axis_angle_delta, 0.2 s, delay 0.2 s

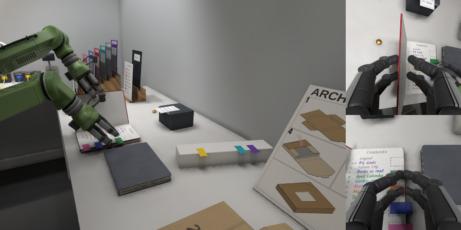R 495 -107 40, 63 -17 -76, -27 -96 -1, 0, tips 18 -7 146, 18 6 146, -18 7 146, -18 -5 145. L 543 75 137, 40 -36 -84, -24 -93 28, 15, tips 18 15 147, 18 -15 146, -18 -15 146, -18 15 146. Base. Camera 170 -738 379, 65 67 -35, 72 -69 2

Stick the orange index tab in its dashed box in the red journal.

right position: -0.2 -0.6 -0.7; rotation: -0.47 0.88 0.07 0.4; gripper: 3.3; thumb: 0.0 -1.9 0.1; index: 0.0 2.0 0.1; middle: 0.0 1.8 0.1; ring: 0.0 -2.0 0.2
left position: 0.0 0.0 0.0; gripper: 1.4; thumb: 0.0 0.0 0.0; index: 0.0 0.1 0.0; middle: 0.0 0.0 0.0; ring: 0.0 0.0 0.0
base: 0.0 0.0 0.0
